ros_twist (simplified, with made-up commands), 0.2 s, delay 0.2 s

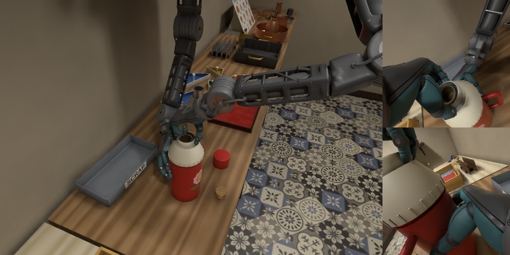R 384 82 109, -2 88 -47, 100 3 1, 96, tips 15 -14 122, 21 103 125, 5 101 126, -12 97 123. L 380 101 256, 0 0 -100, -38 93 0, 54, tips 13 -12 124, 24 -80 126, 6 -80 125, -10 -43 56. Base. Camera 815 550 802, -55 -55 -63, -72 70 3

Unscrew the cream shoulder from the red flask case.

right_twist: {linear: {x: 0.000, y: 0.000, z: 0.000}, angular: {x: 0.00, y: 0.00, z: 0.00}}
right_gripper: {position: 0.086}
right_thumb: {thumb_x: 0.000, thumb_y: 0.000, thumb_z: 0.000}
right_index: {index_x: 0.000, index_y: 0.000, index_z: 0.000}
right_middle: {middle_x: 0.000, middle_y: 0.000, middle_z: 0.000}
right_ring: {ring_x: 0.000, ring_y: 0.000, ring_z: 0.000}
left_twist: {linear: {x: 0.003, y: -0.003, z: 0.004}, angular: {x: -0.02, y: -0.03, z: 1.84}}
left_gripper: {position: 0.039}
left_thumb: {thumb_x: 0.005, thumb_y: -0.015, thumb_z: -0.001}
left_index: {index_x: -0.001, index_y: 0.008, index_z: -0.002}
left_middle: {middle_x: -0.002, middle_y: 0.008, middle_z: -0.001}
left_ring: {ring_x: 0.000, ring_y: 0.000, ring_z: 0.000}
cmd_vel: {linear: {x: 0.000, y: 0.000}, angular: {z: 0.00}}
